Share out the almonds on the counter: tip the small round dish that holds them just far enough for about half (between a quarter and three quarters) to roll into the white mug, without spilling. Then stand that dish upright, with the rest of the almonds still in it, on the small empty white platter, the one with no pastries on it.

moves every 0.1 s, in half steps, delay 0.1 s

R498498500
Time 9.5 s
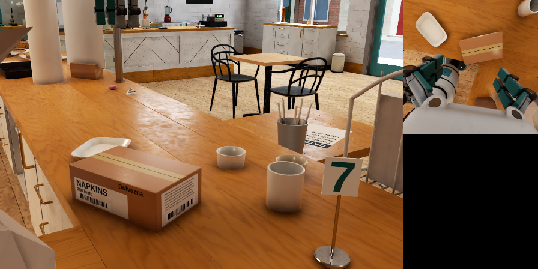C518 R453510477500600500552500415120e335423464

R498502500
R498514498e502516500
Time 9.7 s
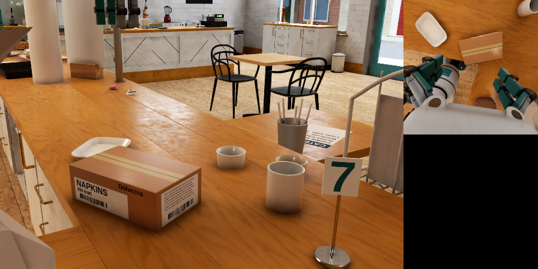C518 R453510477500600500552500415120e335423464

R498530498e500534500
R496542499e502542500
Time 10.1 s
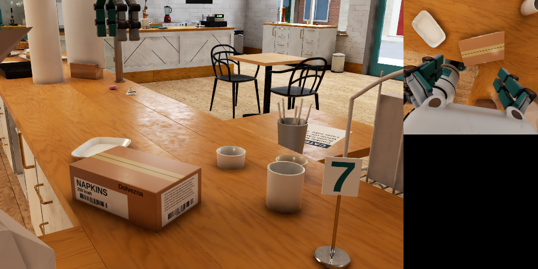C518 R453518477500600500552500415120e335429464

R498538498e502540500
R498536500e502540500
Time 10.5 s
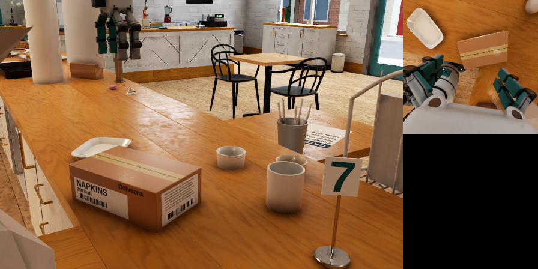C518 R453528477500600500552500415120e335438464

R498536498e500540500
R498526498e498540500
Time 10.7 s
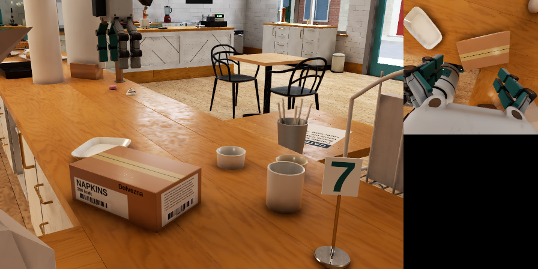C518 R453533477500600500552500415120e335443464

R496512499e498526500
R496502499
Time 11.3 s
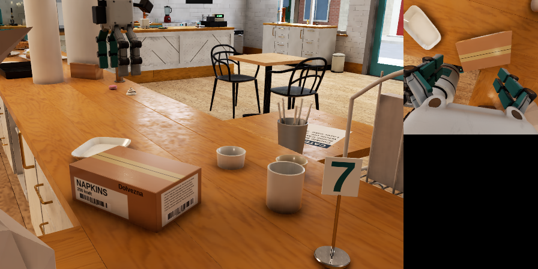C518 R453535477500600500552500415120e335448464

R554514507505498493500
R573524510506498491500
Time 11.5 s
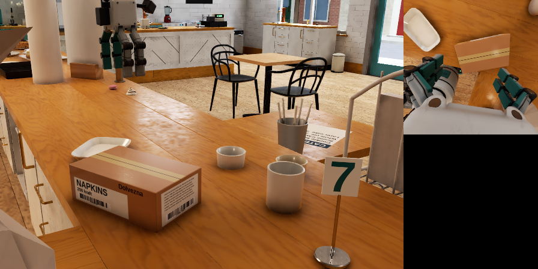C518 R457536478502600501553500415120e337448464

R583532512506496489500
R587536516508494487500
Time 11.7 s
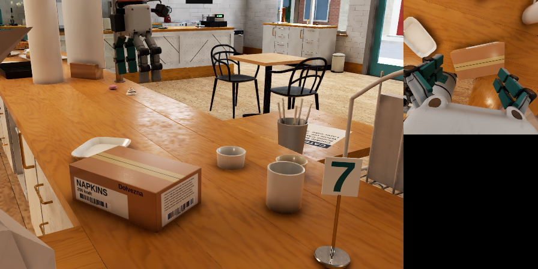C518 R466540479505600503554500416120e344448465

R586538518510494486500
R588538520509496485500
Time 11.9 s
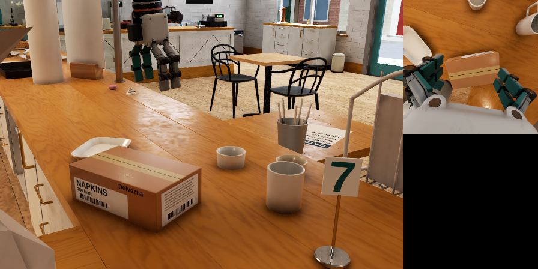C518 R476544481509599507556500417120e352448466

R588538522509496485500
R589536525510494486500
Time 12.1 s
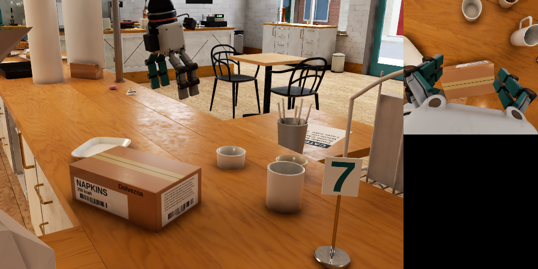C518 R486549484514598510557500418120e361450467

R589532523510494486500
R590532517510494486500
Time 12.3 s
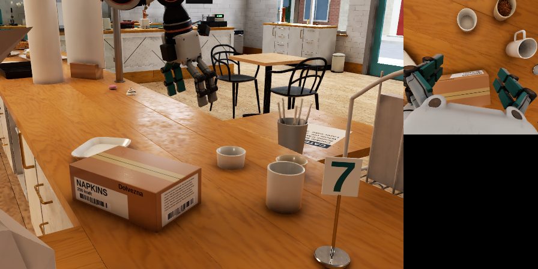C518 R496553486519597514559501419120e369451467

R591530515510494486500
R591532513510496486500
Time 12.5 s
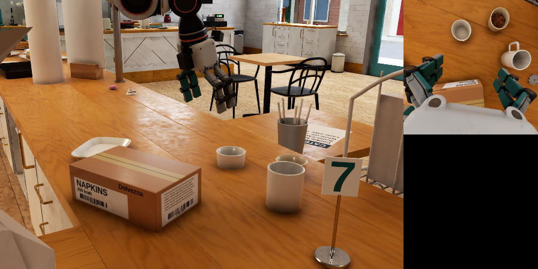C518 R506557488523596519561501421120e378454468

R591534511510498486500
R592536509511498484500
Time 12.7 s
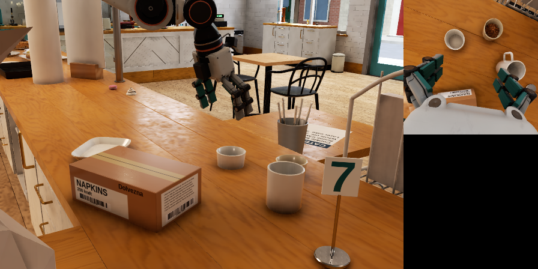C518 R517561490527594522562501422120e386458468

R590538509511496484500
R586542510510496486500
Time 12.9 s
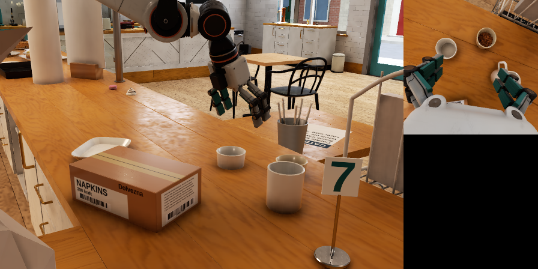C518 R527566491532591527563500423120e395462468

R584546510510498487500
R575550512508500489500
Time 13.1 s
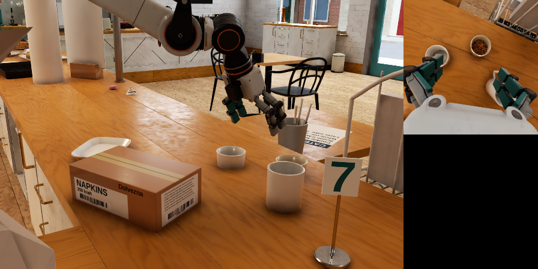C518 R537571492536588530564500423120e403467468

R564552515506500491500
R546546518505500493500
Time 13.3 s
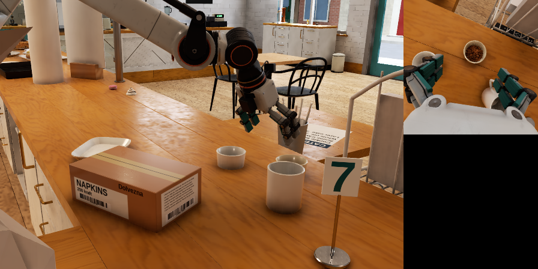C518 R546578493538586533565500424120e411473468

R530538517
R513520510
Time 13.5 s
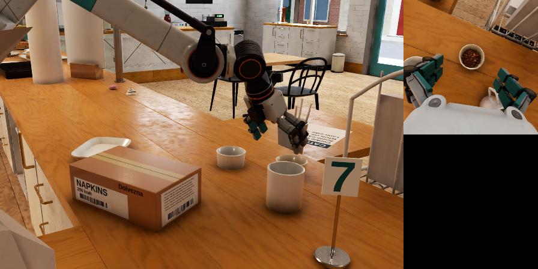C518 R551583495540585535565501424120e416478468

hold
hold
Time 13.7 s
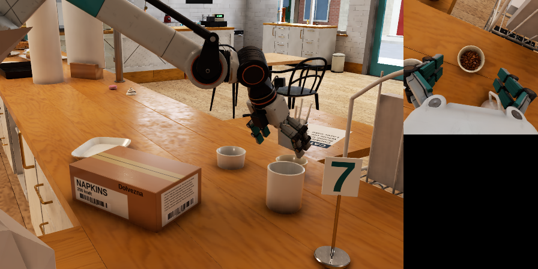C518 R552585496540585535565500424120e418481469

hold
hold
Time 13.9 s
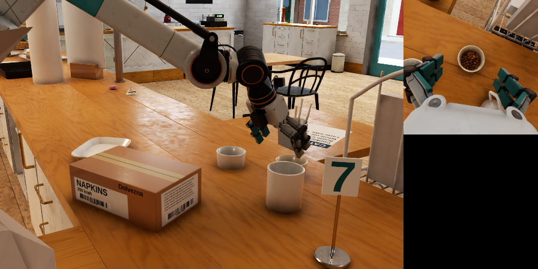C518 R552585496540585534565500424120e418481469

R498494500
R496492501
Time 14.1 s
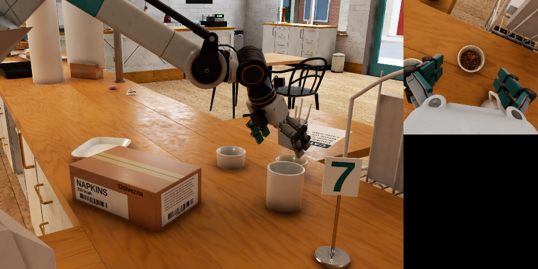C518 R552585496540585534565500424120e418481469

hold
hold
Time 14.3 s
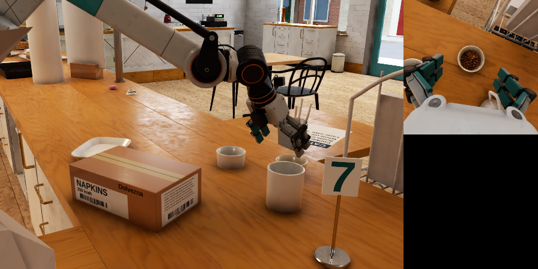C518 R552584496540585534565500424120e418481469

hold
R509518510
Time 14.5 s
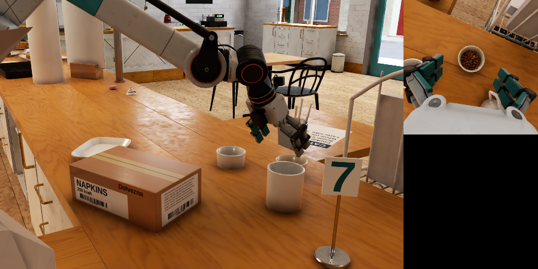C518 R552584496540585534565500424120e418481469

R519540517
R527552523
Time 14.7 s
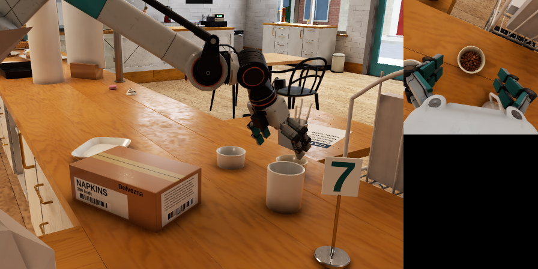C518 R553588497540585535565500424120e419482469

R525552522
R519542519
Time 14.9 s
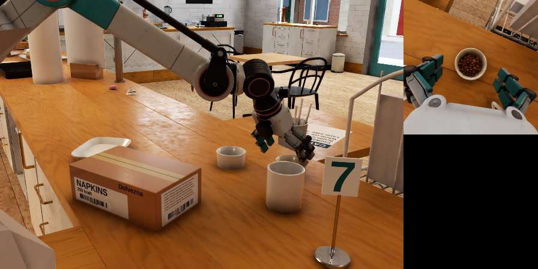C518 R557594500540585534564500424120e423487470

R514530516
R505514509
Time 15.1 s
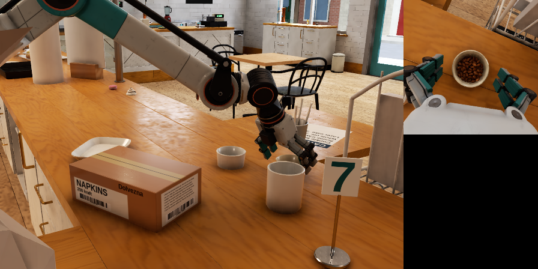C518 R559599502540585534565500424120e427491471

R500502502
hold
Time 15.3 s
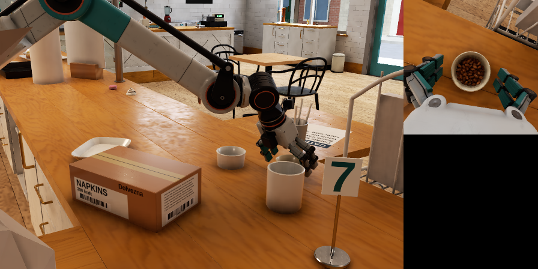C518 R560600502540585534565500424120e428493472

R498496500500498500460
R498496502500498500460
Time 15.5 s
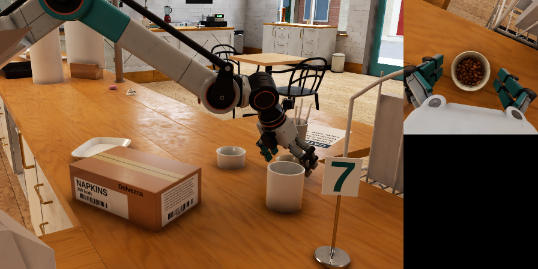C518 R560600502540585535565500424120e428493472

R498496502500500500460
R496496501498500500460
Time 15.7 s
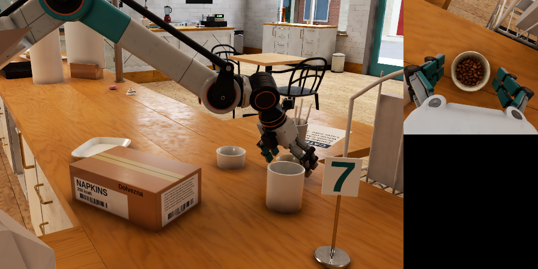C518 R560600502540585535565500424108e428494472

R496496499498500500460
R498496500500500500467
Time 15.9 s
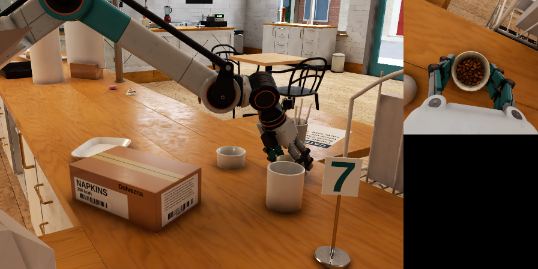C518 R560600502540585534565500424081e428493472

hold
hold
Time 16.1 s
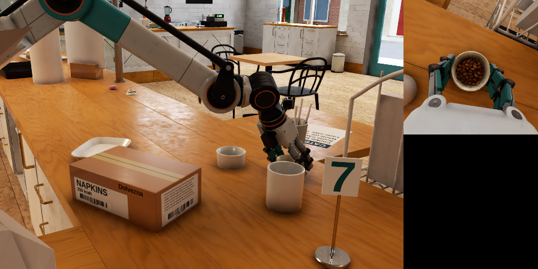C518 R560600502540585534565500424080e428493472

hold
hold
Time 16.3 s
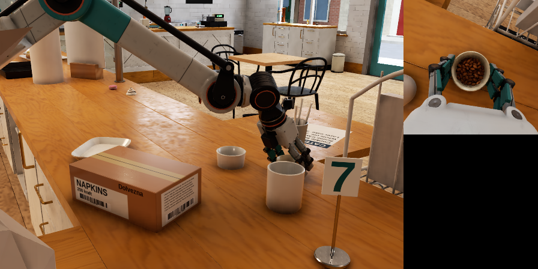C518 R560600502540585534565500424080e428494472

R496476497500498500500
R494454489498494502500
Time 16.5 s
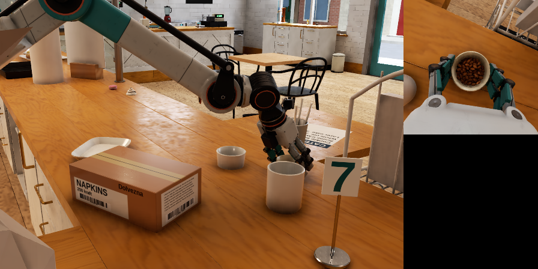C518 R560600502540585534565500424080e428494472

R488436474493488505500
R486426463490482509500
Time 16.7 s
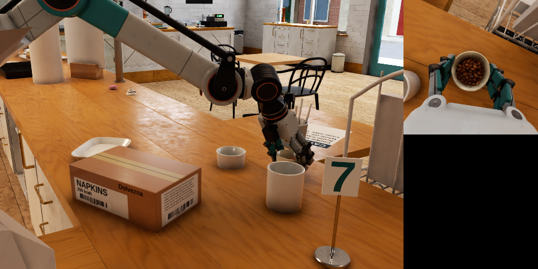C518 R559594500538586534568500426080e427491471

R483418453488478512500
R482416446484476514500
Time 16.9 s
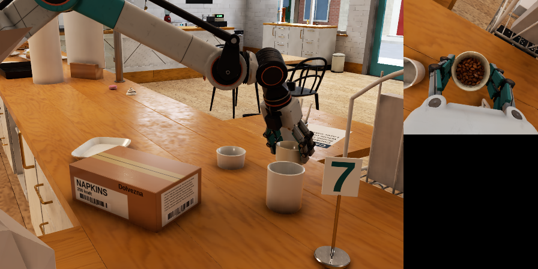C518 R558586496531589533573500432080e425489469

R480416446482476513500
R478416446482478513500
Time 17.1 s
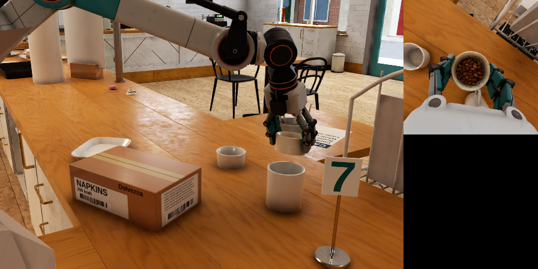C518 R556577489523593530580500439080e424487467

R479416444482478513500
R477420440480478511500
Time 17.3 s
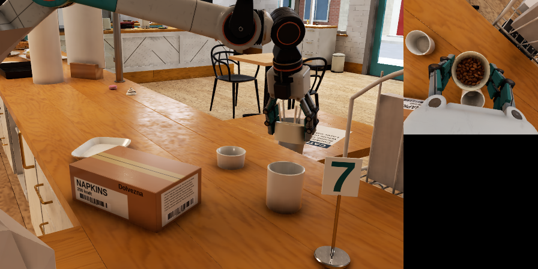C518 R554568483516596525584500446080e424487466

R476428433480478509500
R476440425480478509500
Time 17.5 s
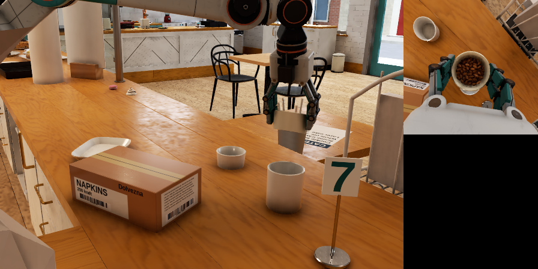C518 R551559476510598519589500454080e423487465

R478464413480476509500
R479488405483476507500
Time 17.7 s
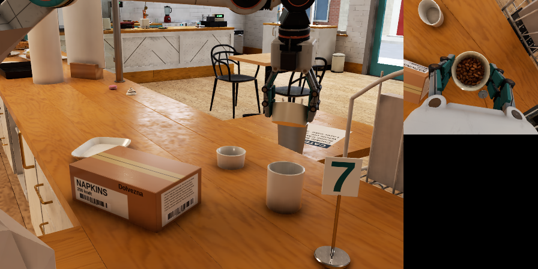C518 R549554467505599512593500462080e423487463

R481516406483476505500
R482534412483476503500
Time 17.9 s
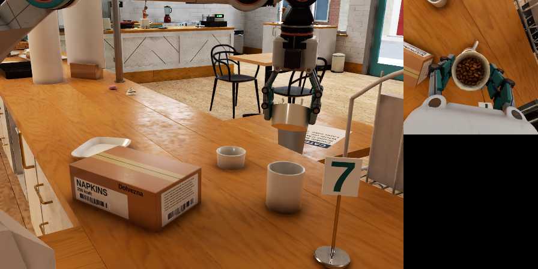C518 R547554456501600506596501471080e424487460

R486548423481478503500
R490550436479480503500
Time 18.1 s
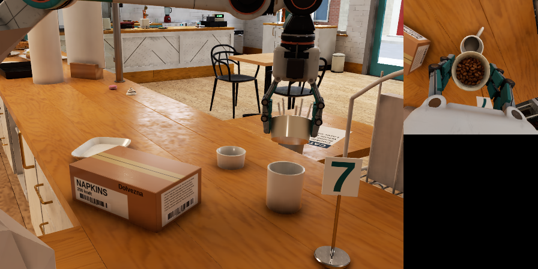C518 R545559447500600500598500480080e424487458

R494540461479486503500
R494524485484492501500
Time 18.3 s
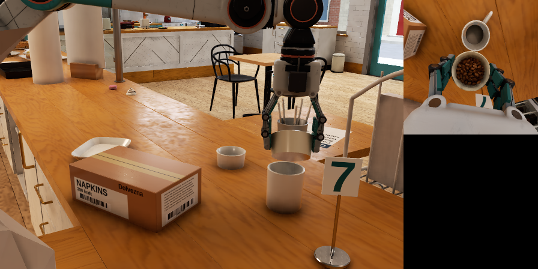C518 R545565440499600493599500487080e424488457

R496510497490496500500
hold
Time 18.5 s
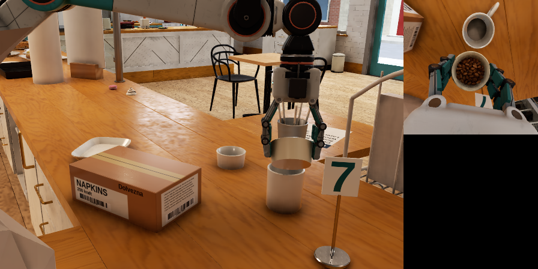C518 R544567439499599487599500490080e425488457

hold
hold
